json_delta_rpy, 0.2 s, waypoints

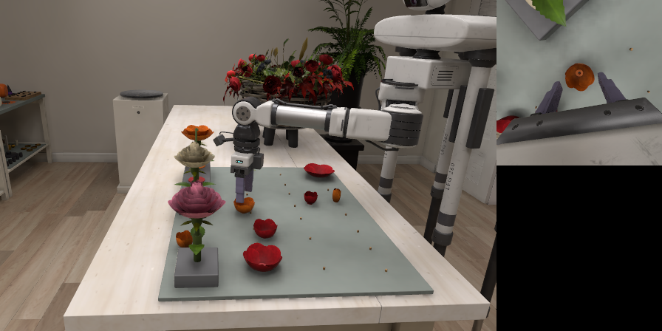R 773 97 969, 0 -1 -100, -55 -83 1, 68. Base. Camera 1053 999 1381, -29 -90 -33, -96 29 4

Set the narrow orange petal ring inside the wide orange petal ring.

{"arm": {"position": {"x": 0.0, "y": 0.0, "z": -8.0}}}
